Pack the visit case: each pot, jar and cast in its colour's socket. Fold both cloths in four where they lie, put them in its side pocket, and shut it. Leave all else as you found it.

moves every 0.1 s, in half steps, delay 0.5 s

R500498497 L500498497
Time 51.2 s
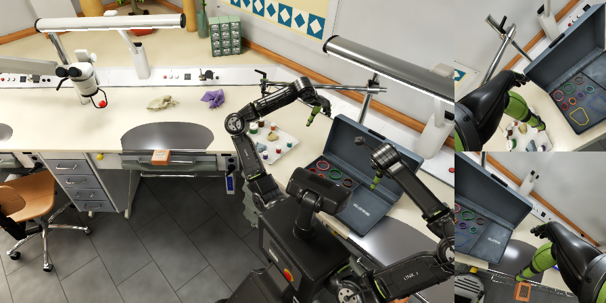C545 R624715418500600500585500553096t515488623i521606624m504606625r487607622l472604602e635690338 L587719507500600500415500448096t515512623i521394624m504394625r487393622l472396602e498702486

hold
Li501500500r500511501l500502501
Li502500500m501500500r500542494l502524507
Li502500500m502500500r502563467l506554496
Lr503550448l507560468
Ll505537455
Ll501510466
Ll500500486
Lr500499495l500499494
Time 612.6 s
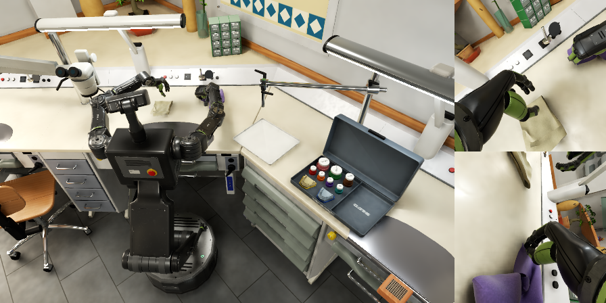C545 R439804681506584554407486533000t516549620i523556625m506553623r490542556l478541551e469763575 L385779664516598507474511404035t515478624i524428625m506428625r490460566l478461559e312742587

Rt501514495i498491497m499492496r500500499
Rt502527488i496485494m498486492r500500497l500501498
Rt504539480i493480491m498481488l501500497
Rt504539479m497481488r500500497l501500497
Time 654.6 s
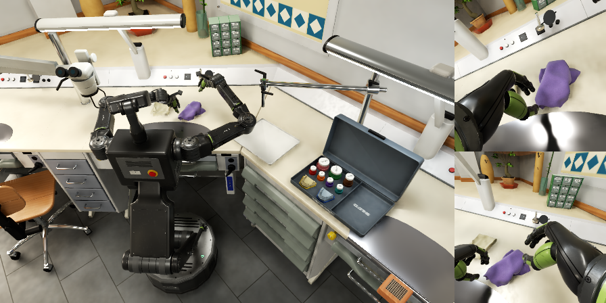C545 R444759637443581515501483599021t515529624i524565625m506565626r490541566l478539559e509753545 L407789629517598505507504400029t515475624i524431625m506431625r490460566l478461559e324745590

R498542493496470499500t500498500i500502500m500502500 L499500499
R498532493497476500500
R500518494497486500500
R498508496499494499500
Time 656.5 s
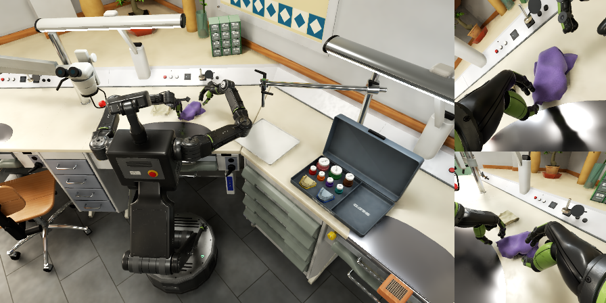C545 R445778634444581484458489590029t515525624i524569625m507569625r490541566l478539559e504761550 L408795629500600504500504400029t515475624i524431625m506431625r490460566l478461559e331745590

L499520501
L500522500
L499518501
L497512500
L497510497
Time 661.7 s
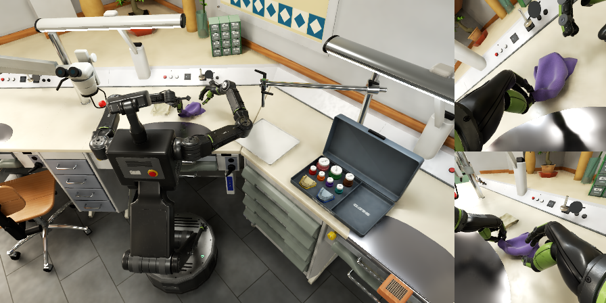C545 R445776634437576483464491593029t515525624i524569625m507569625r490541566l478539559e504762549 L410793632501600506497506400000t517453621i522442626m502451622r490457556l478458551e331743590

R499496499496502504500 L496456507505506491500
R497496497496504504500 L496456507505506491500e483484495
R496496496497504506500 L496454507505508491500e486482495
R494496497496506507500 L495454506505508491500
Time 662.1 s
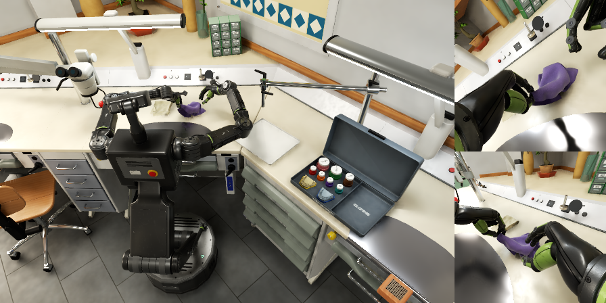C545 R445776634434573483466491594029t515525624i524569625m507569625r490541566l478539559e505762549 L409784634508599509493510401000t517453621i522442626m502451622r490457556l478458551e327740590

R493496499496506507500 L495454506505506491500
R493496499496506507500 L496456504507506490500
R494496497496506507500 L493452502508506488500
R494496497496506507500 L492450500508506488500
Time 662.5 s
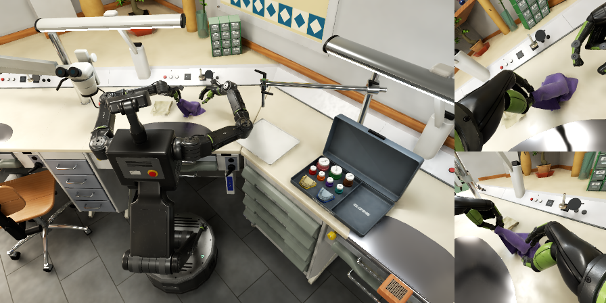C545 R445775634431570482468493595029t515525624i524569625m507569625r490541566l478539559e505763548 L409774636514598513489514402000t517453621i522442626m502451622r490457556l478458551e323737589

R493498499496506507500 L490450499509506487500
R493498499496506507500 L490452499509506487500
R494496497496508507500 L490452499511506488500e477490493
R494496497496508507500 L492450500511506488500
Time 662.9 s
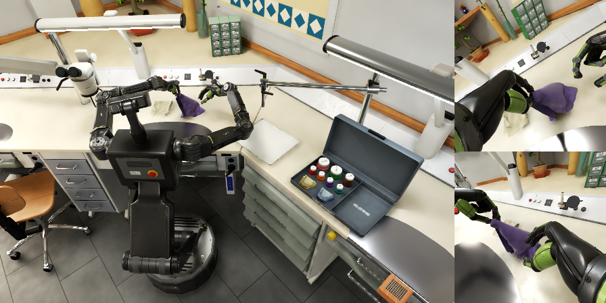C545 R444775634426566483473494596029t515525624i524569625m507569625r490541566l478539559e506764547 L409765638522596516486519403000t517453621i522442626m502451622r490457556l478458551e319736588

R494498497496506507500 L491450498508506488500
R493498499496506507500 L490450499508506488500i498521491
R493498499498506509500 L492450500509508487500
R491498498498506509500 L490452499509508487500
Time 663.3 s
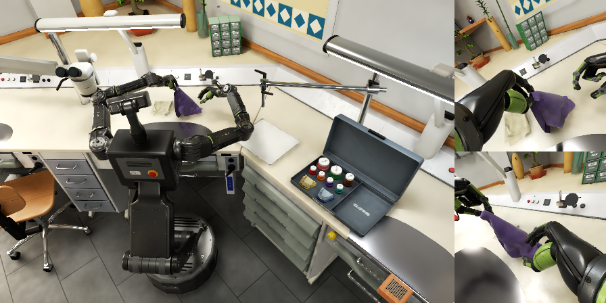C545 R443775634422561485478496597029t515525624i524569625m507569625r490541566l478539559e506765546 L408755638531593521483527405000t517453621i522442626m502451622r490457556l478458551e314734587

R493498496496506507500 L491452498509506487500t502480489i492518492m501504498
R494496497496506507500 L491452498509506487500t504489494i493511495
L490452499509506487500e487492494
R496496499499502501500 L492454500508506488500i495513494m501503499
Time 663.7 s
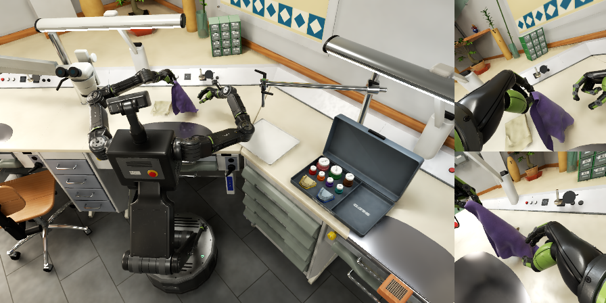C545 R442774634418556487483498599029t515525624i524569625m507569625r490541566l478539559e507766545 L407744639540588525481535408000t518451620i527443626m503453621r490457556l478458551e310733585

R496498499499502501500 L493464499508504491500
R497498497 L496476499505504494500i497515493
L497488497
hold
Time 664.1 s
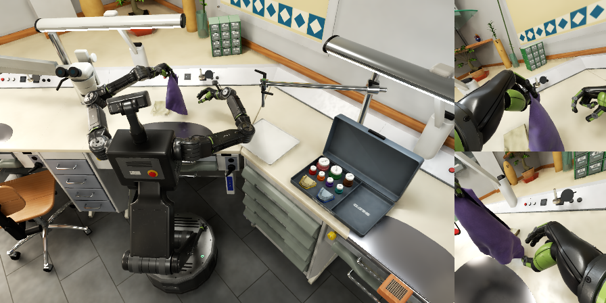C545 R441774634414551489487499599029t515525624i524569625m507569625r490541566l478539559e507767544 L406734639550582528481542412000t513440615i524448624m504457618r490457556l478458551e307732584

hold
hold
hold
hold
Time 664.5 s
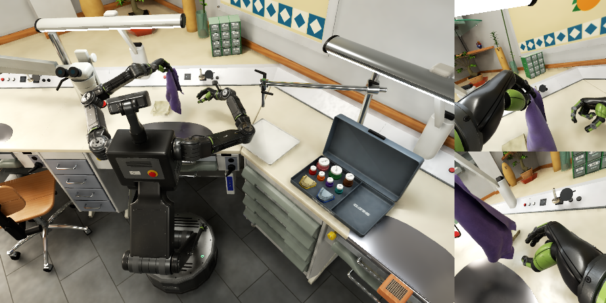C545 R440774634414550490488500599029t515525624i524569625m507569625r490541566l478539559e507767544 L405727639555578530480547414000t512440615i521447624m505459616r490457556l478458551e305732583

hold
hold
hold
hold
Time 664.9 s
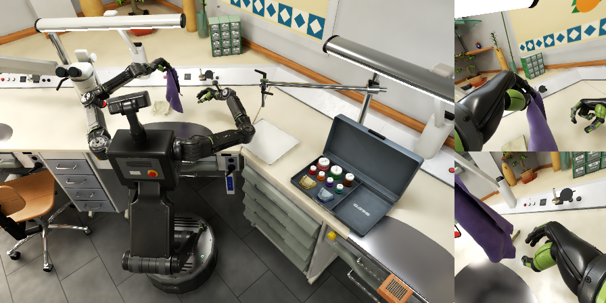C545 R440774634414550490488500599029t515525624i524569625m507569625r490541566l478539559e507767544 L405727639555578530480547414000t512440615i521447624m505459616r490457556l478458551e305732583

hold
hold
hold
hold
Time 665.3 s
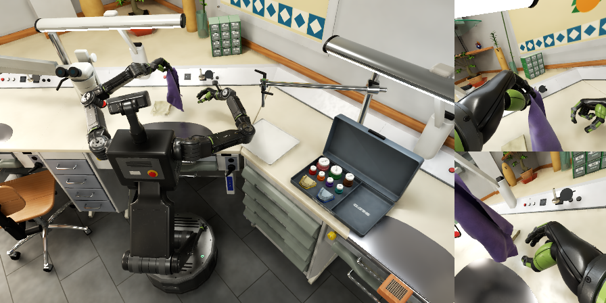C545 R440774634414550490488500599029t515525624i524569625m507569625r490541566l478539559e507767544 L405727639555578530480547414000t512440615i521447624m505460616r490457556l478458551e305732583

L499498499m500500502
hold
hold
hold
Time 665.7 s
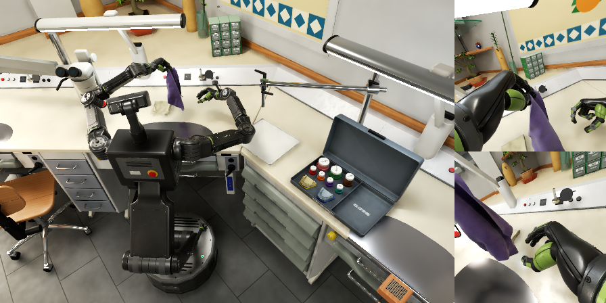C545 R440774634414550490488500599029t515525624i524569625m507569625r490541566l478539559e507767544 L405727639555578530480547414000t512440615i521447624m505460616r490457556l478458551e305732583

hold
hold
hold
hold
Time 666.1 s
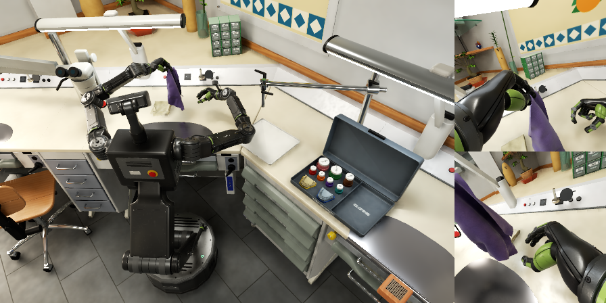C545 R440774634414550490488500599029t515525624i524569625m507569625r490541566l478539559e507767544 L405727639555578530480547414000t512440615i521447624m505460616r490457556l478458551e305732583

hold
hold
hold
Lm500500501
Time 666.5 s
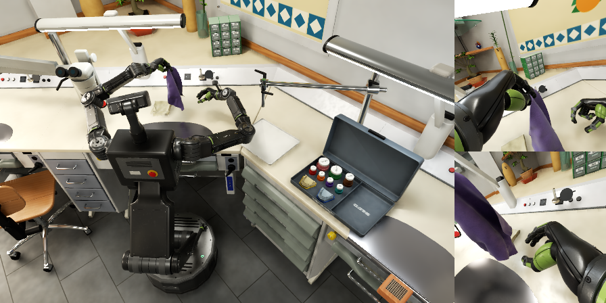C545 R440774634414550490488500599029t515525624i524569625m507569625r490541566l478539559e507767544 L405727639555578530480547414000t512440615i521447624m505460616r490457556l478458551e305732583

hold
hold
hold
Lt506490493
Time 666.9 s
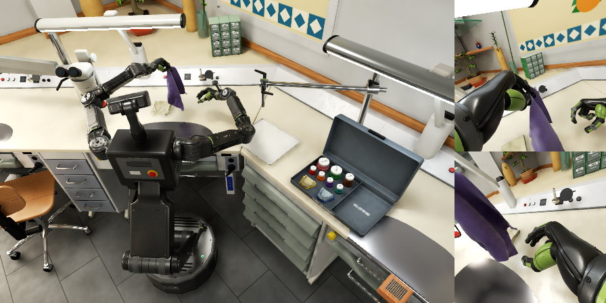C545 R440774634414550490488500599029t515525624i524569625m507569625r490541566l478539559e507767544 L405727639556578530480547414000t512440616i521447624m505460616r490457556l478458551e305732583

hold
hold
hold
hold
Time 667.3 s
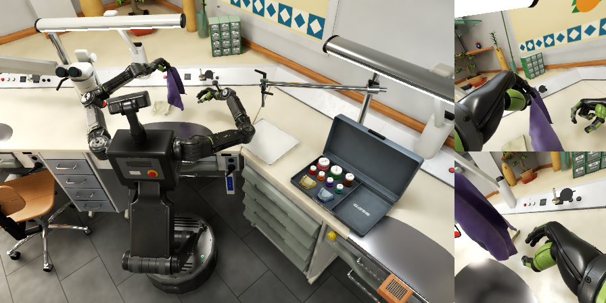C545 R440774634414550490488500599029t515525624i524569625m507569625r490541566l478539559e507767544 L405727639555578530480547414000t512440616i521447624m505460616r490457556l478458551e305732583

hold
hold
hold
hold
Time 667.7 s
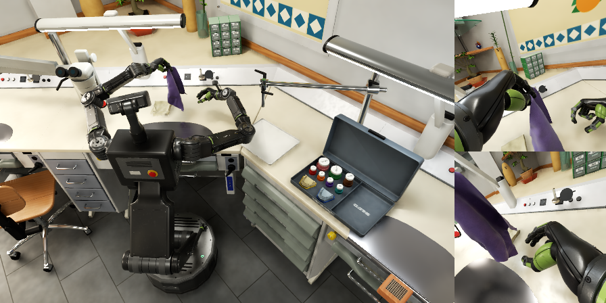C545 R440774634414550490488500599029t515525624i524569625m507569625r490541566l478539559e507767544 L405727639555578530480547414000t512440615i521447624m505460616r490457556l478458551e305732583

hold
hold
hold
hold
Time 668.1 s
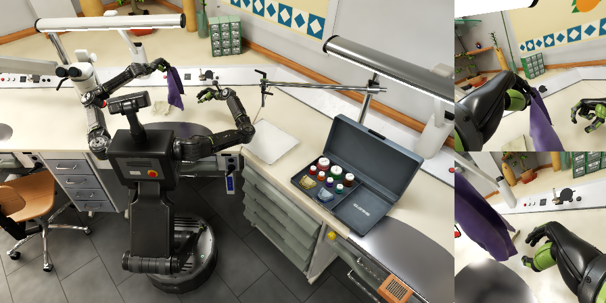C545 R440774634414550490488500599029t515525624i524569625m507569625r490541566l478539559e507767544 L405727639555578530480547414000t512440615i521447624m505460616r490457556l478458551e305732583

hold
hold
hold
hold
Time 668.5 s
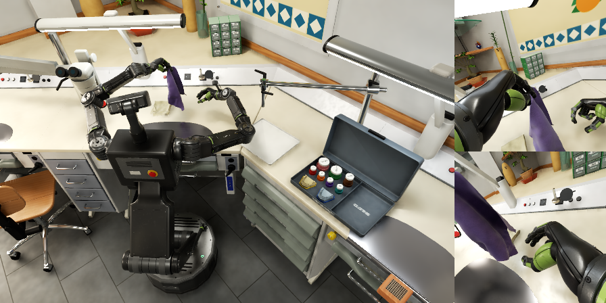C545 R440774634414550490488500599029t515525624i524569625m507569625r490541566l478539559e507767544 L405727639555578530480547414000t512440615i521447624m505461616r490457556l478458551e305732583

hold
hold
hold
hold
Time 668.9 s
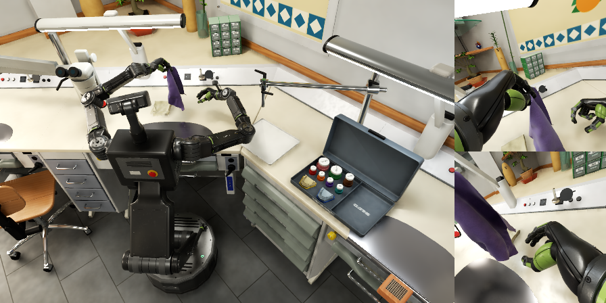C545 R440774634414550490488500599029t515525624i524569625m507569625r490541566l478539559e507767544 L405727639555578530480547414000t512440615i521447624m505461616r490457556l478458551e305732583

hold
hold
hold
hold
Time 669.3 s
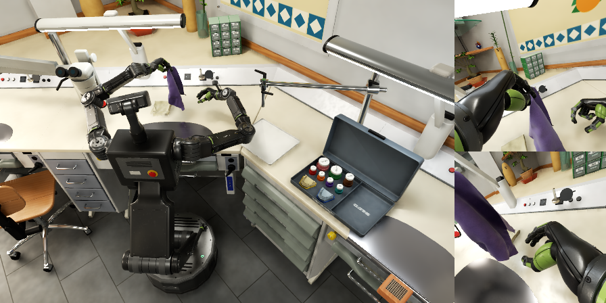C545 R440774634414550490488500599029t515525624i524569625m507569625r490541566l478539559e507767544 L405727639555578530480547414000t512440615i521447624m505461616r490457556l478458551e305732583

hold
hold
hold
hold
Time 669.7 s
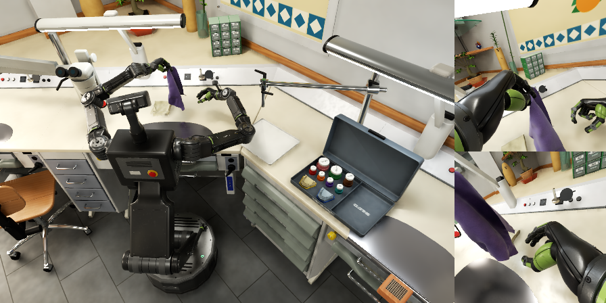C545 R440774634414550490488500599029t515525624i524569625m507569625r490541566l478539559e507767544 L405727639555578530480547414000t512440615i521447624m505461616r490457556l478458551e305732583

hold
hold
hold
hold
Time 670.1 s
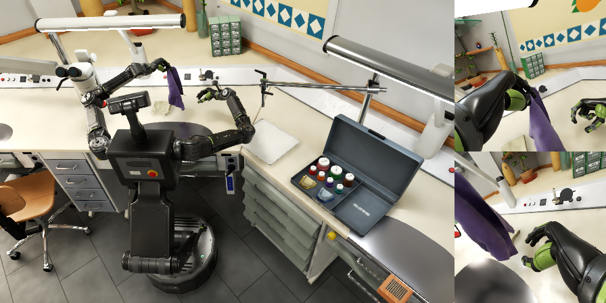C545 R440774634414550490488500599029t515525624i524569625m507569625r490541566l478539559e507767544 L405727639555578530480547414000t512440615i521447624m505461616r490457556l478458551e305732583

hold
hold
hold
hold
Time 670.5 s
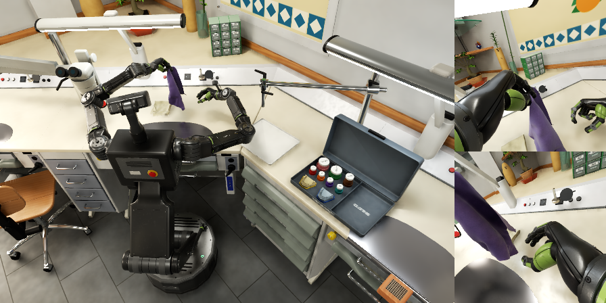C545 R440774634414550490488500599029t515525624i524569625m507569625r490541566l478539559e507767544 L405727639555578530480547414000t512440615i521447624m505461616r490457556l478458551e305732583

hold
hold
hold
hold
